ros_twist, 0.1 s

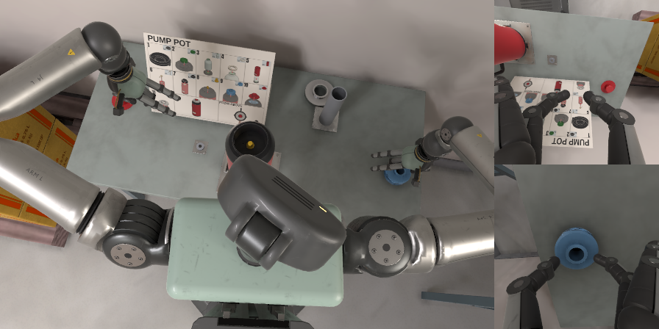R 372 -495 68, -1 0 -100, 14 99 0, 52, tips 0 -36 145, 23 101 130, 0 34 146, -23 103 129. L 446 327 334, 2 -1 -100, 13 99 0, 20, tips 0 20 145, 23 -100 131, 0 -18 146, -23 -103 129. Base. Camera 0 15 1225, 30 1 -95, 5 -100 0

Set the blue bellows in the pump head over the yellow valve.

right_twist: {linear: {x: 0.004, y: -0.004, z: -0.050}, angular: {x: 0.00, y: 0.00, z: 0.00}}
right_gripper: {position: 0.053}
right_thumb: {thumb_x: 0.000, thumb_y: 0.000, thumb_z: 0.000}
right_index: {index_x: 0.000, index_y: 0.000, index_z: 0.000}
right_middle: {middle_x: 0.000, middle_y: 0.000, middle_z: 0.000}
right_ring: {ring_x: 0.000, ring_y: 0.000, ring_z: 0.000}
left_twist: {linear: {x: 0.000, y: 0.000, z: 0.000}, angular: {x: 0.00, y: 0.00, z: 0.00}}
left_gripper: {position: 0.020}
left_thumb: {thumb_x: 0.000, thumb_y: 0.000, thumb_z: 0.000}
left_index: {index_x: 0.000, index_y: 0.000, index_z: 0.000}
left_middle: {middle_x: 0.000, middle_y: 0.000, middle_z: 0.000}
left_ring: {ring_x: 0.000, ring_y: 0.000, ring_z: 0.000}
cmd_vel: {linear: {x: 0.000, y: 0.000}, angular: {z: 0.00}}
